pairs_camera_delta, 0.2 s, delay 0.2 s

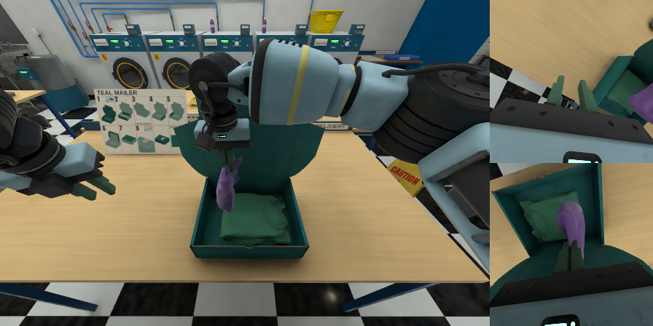R -42 9 419, 4 74 67, -100 3 3, 3. L -315 62 355, 0 55 83, 94 -28 19, 28. Base. Head 0 42. Camera 514, 0 -74 -67

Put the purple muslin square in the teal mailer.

R: position x=-7 y=+8 z=-1 rotation rx=+0.0 ry=-1.2 rz=+1.4 grip=+1 | L: position x=+0 y=+0 z=+0
